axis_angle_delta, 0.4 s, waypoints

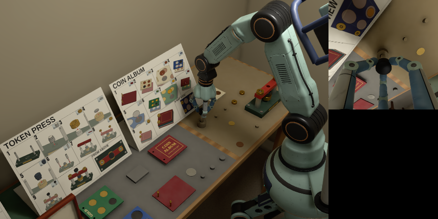R 308 -224 80, 0 0 -100, -92 39 0, 30, tips 0 -22 146, 20 11 146, -20 12 145. Base. Camera 343 1015 1132, 8 -76 -65, -99 -10 0

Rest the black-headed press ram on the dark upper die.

position: -11.0 -6.7 7.0; rotation: 0.00 0.01 -1.00 16.9; gripper: 1.5; thumb: 0.0 1.4 -0.6; index: -1.8 -1.0 -0.9; middle: 1.7 -0.9 -0.8
